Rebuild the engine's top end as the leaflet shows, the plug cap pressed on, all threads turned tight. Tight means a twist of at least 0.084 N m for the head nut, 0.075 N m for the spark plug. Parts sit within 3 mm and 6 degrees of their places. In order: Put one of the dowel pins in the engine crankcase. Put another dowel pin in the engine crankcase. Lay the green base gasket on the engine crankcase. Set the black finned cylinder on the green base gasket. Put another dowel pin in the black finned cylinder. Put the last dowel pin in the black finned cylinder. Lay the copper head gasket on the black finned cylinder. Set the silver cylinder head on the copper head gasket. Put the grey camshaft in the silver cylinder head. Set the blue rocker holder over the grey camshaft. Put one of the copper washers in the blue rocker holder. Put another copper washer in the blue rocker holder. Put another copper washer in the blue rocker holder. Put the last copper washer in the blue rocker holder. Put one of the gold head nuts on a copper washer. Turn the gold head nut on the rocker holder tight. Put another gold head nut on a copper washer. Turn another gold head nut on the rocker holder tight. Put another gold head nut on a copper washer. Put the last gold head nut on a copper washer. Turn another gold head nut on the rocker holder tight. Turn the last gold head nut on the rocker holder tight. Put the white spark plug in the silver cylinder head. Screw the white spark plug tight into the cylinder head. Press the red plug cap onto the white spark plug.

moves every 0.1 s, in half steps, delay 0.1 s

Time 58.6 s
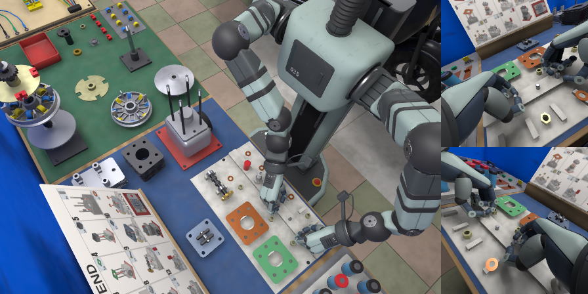C561 R550720322540587470441499419009t514524590i514555592m505536562r492533556e511635397 L564720304470587540580500560000t515471590i516454592m506463556r492465550e598619318

hold
hold
Rt500503500i500496500
Rt500505500i500495500
Ri500495500
Ri501495500
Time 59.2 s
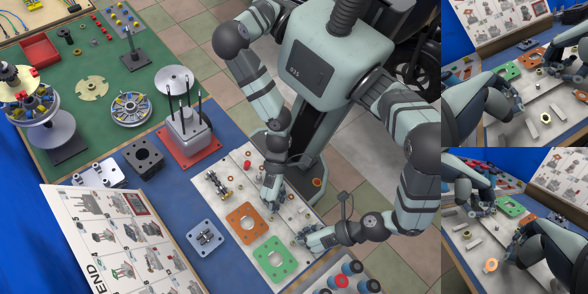C561 R550719322540587470441499419004t514527590i515552592m505536562r492533556e511635397 L564720304470587540580500560000t515471590i516454592m506463556r492465550e598619318

Ri501495500
Ri501494500
Rt500502500i500499500
Rt500500499i500498498
Rt501502498i501496497m500500498r500500498
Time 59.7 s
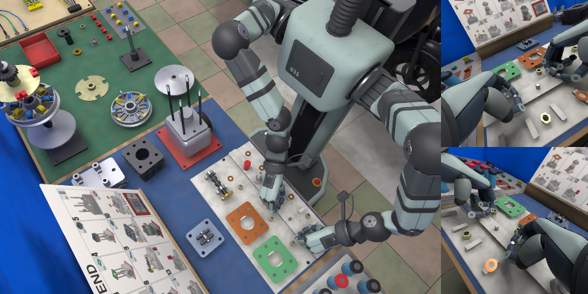C561 R550719322540587470441499419000t514529591i516548593m505536563r492533556e511635397 L563720304470587540580500560000t515471590i516454592m506463556r492465550e598619318

Rm500500497
R502496503t501503499r500500497
R502492503i500496498m500500497
R502490503r500500498
Rt500502499m500500497r500500498
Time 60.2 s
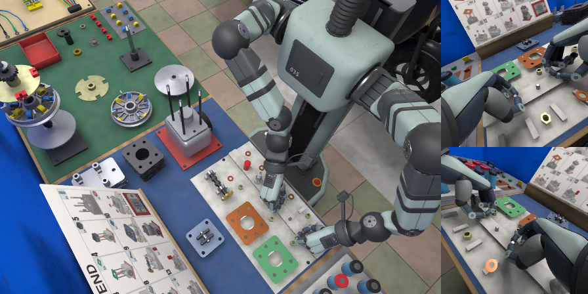C561 R550719322540587470441499419000t515530590i516547592m505536559r492533553e511635397 L563720304470586540580500560000t515471590i516454592m506463556r492465550e598619318

hold
hold
R501484504m500501499r500501499
R498470507 L500496503
R490462520500496500500 L501484504
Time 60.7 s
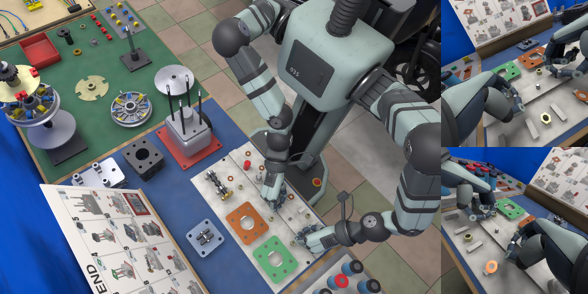C561 R551716322540587470441499419000t515530590i515547592m505537556r492534551e511633398 L563720304470586540580500560000t515471590i516454592m506463556r492465550e598619318

R484460532500492500500r500501499 L501472504
R480464537500490500500 L491468512
R478468538500490500500m500500501r499500500 L478470521500502500500
R474464546500488500500t500501500r500500501 L456472538
R470460554500486500500 L437472553
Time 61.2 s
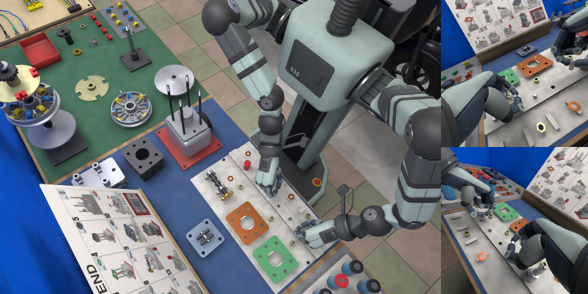C561 R546707330542587473447499415000t515530590i515547592m505537556r491535550e504626406 L560713307470586541580500559000t515471590i516454592m506463556r492465550e597613322

R472464553500488500500 L427472566
R476472548499488498500 L424474568500502500500e439478559
R472478553500486500500 L424474568
R463478564500484500500e448500581 L423474567500502503500
R456476579500480500500e441508603 L424474568
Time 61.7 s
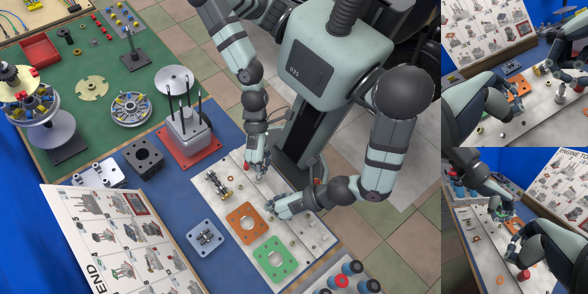C561 R538699345545587479458499409000t515529590i516546592m505537557r492535551e494620423 L540706324471586541581499558000t515471590i516454592m506463556r492465550e583606338

R450478591502476499500e446512616 L424474568500502500500
R447478596502474499500e455514628 L424474568e466486585
R448476595500474500500e467520631 L424474568e490482567
R450476594500476500500 L425474567501502502500e508480548
R450478591500480500500 L426472564e513484535
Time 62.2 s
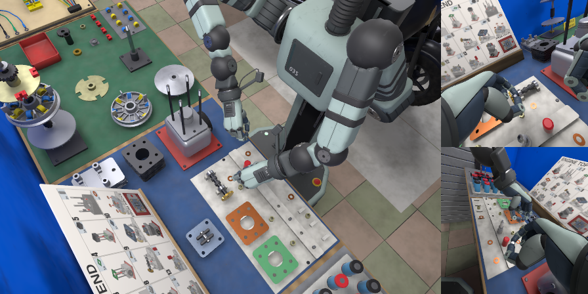C561 R524693369549587489479499402000t515529590i516546592m505537557r492535551e481623455 L519700342472587541582499557000t515471590i516454592m506463556r492465550e573601359

R446482589500488500500 L426472564e511488525
R442484590 L424474566e507492512
R438486588501502502500t500503499 L427474566500502500500e501498502
R436490585501508502500 L430474564e495504494
R428490578503518500500r500500499 L441478551e491508492
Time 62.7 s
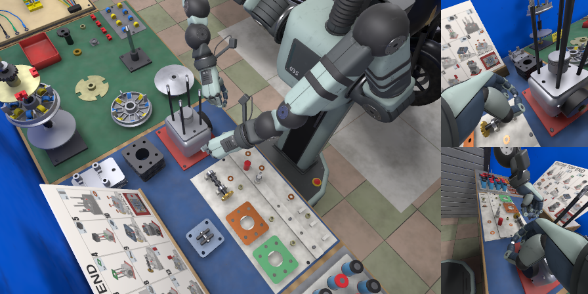C561 R508689394549587491485499401000t515529590i516546592m505537557r492535551e483634489 L499693360472586542583499556000t515471590i516454592m506463556r492465550e576598365

R424490566502526499500m500500499 L457484536e490510493
R432494545502528499500 L480492520500500503500e492506496
R440496527501528502500 L496496505
R444496511502530503500
R446498500501532502500t500502499i501497499m500500501
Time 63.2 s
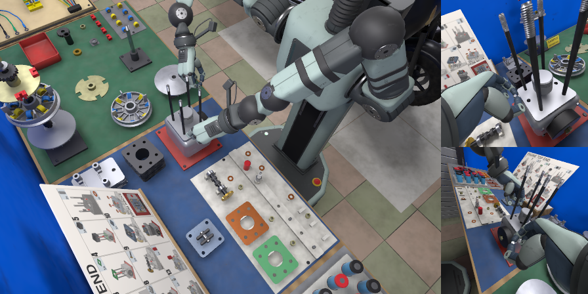C561 R490688407546586480463499407000t514529590i516546592m505537556r492535550e489651506 L491690367472586542583500556000t515471590i516454592m506463556r492465550e575599364

R449500485501536502500r500500501 L503500500
R454504472501538502500e489480481
R460506455500538500500e481466467
R466506443500536500500
R473506443500534500500
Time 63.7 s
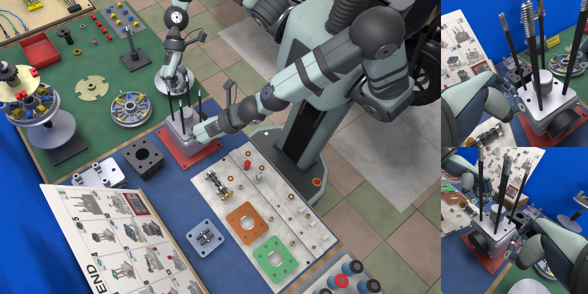C561 R476689399538586467434500425000t514529590i516546592m505537557r492535551e488648503 L491690367472586542583500556000t515471590i516454592m506463556r492465550e575599364

R480506450500528500500
R490502470498516501500
hold
R503498500
hold
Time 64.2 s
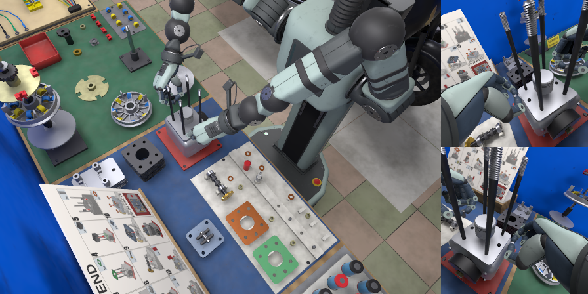C561 R472690390532586461423499436000t514529590i516546592m505537557r492535551e484638494 L491691367472586542583500556000t515471590i516454592m506463556r492465550e574599364

hold
hold
R504500499 L505498496
R506500498 L506498495
hold
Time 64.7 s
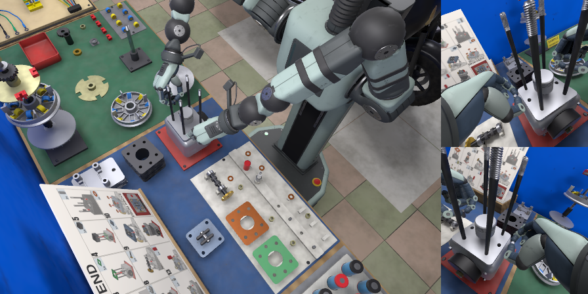C561 R472690390532586461423499436000t514529590i516546592m505537557r492535551e484638493 L491691366472586542583500556000t515471590i516454592m506463556r492465550e575599364

hold
hold
R512504486501502502500 L491506514500502497500e488510494
R521510472 L483514527e479518488
R518514474 L483520525e478520487
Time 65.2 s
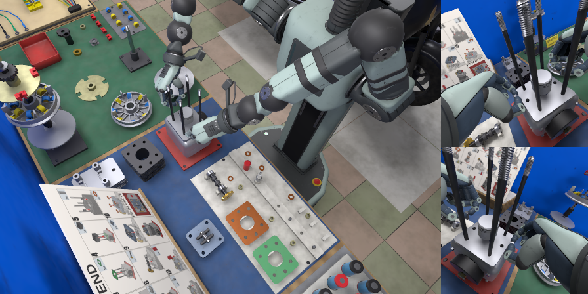C561 R474691388531587461423499437000t514529590i516546592m505537557r492535551e483637492 L490692368473587542583499555000t515471590i516454592m506463556r492465550e574600363

R513516483 L491520514e479518488
R508516494 L497518510e485516486
R504512499500500500500 L502514503e488512484
R504506502 L504508502e493508488
R503502500
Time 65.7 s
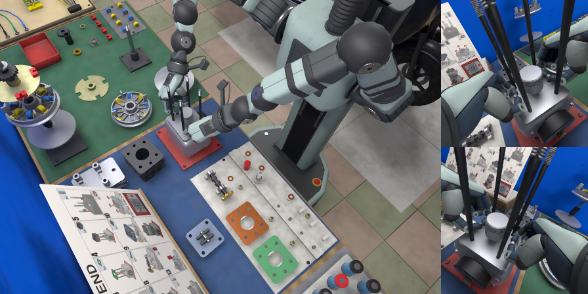C561 R476695385531587461422499437000t514529590i516546592m505537557r492535551e481636487 L487697371473587542583499555000t515471590i516454592m506463556r492465550e570604360

hold
hold
hold
hold
hold
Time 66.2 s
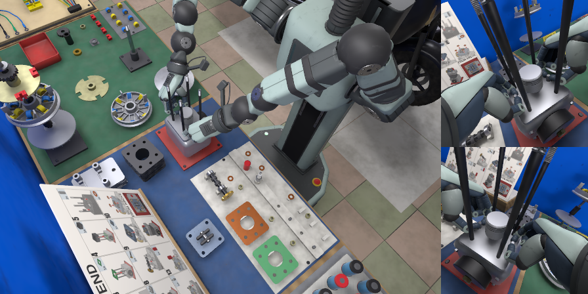C561 R476695385531587461423499437000t514529590i516546592m505537557r492535551e481636487 L487697371473587542583499555000t515471590i516454592m506463556r492465550e570604359

L503498500
hold
hold
R503500500 L503502500
R503504500 L503504500
L503504500
